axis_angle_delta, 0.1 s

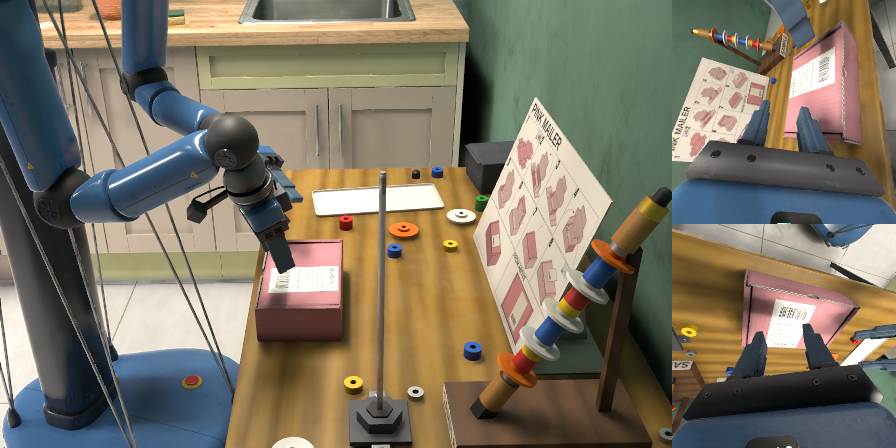R 462 -130 136, 12 30 -94, -71 69 13, 51. L 418 11 140, 81 -47 -35, -48 -16 -86, 39. Base. Camera 920 -1081 753, -31 82 -48, 94 34 -2

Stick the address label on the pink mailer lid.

right position: 2.0 -2.6 1.0; rotation: 0.48 0.47 -0.74 8.6; gripper: 6.0
left position: -1.2 2.6 2.4; rotation: 0.12 -0.95 0.29 0.1; gripper: 6.0
base: 0.0 0.0 0.0
